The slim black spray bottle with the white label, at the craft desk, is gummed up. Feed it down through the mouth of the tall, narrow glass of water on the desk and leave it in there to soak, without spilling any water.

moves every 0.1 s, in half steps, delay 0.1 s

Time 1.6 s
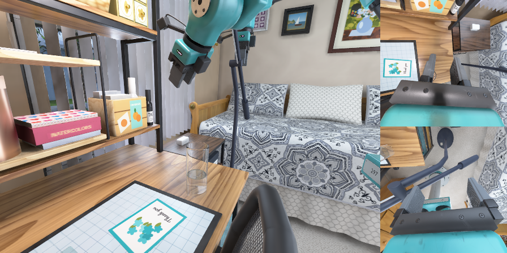C514 R554481440500600500536500593094 L494499379461573557567479572033

L446514589523506533500
L448514585523504533500
L449514584522502535500
L450512582522500535500
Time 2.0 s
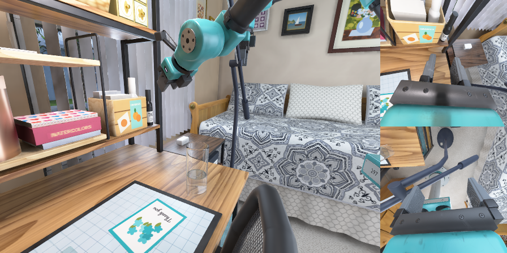C514 R554481440500600500536500593094 L482503398449551569574485565033

L453512579522500535500
L458512575520500534500
L466510566517498530500
L474508552515496527500
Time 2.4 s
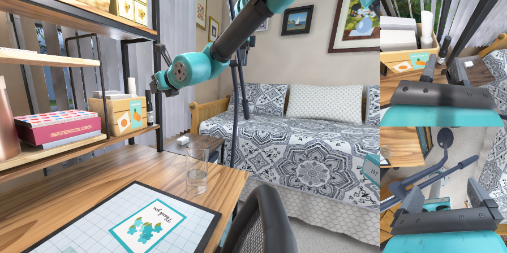C514 R554481440500600500536500593094 L472506414439527575577494564033

L481506538512496520500
L488506525508498514500
L495502513505498507500
hold
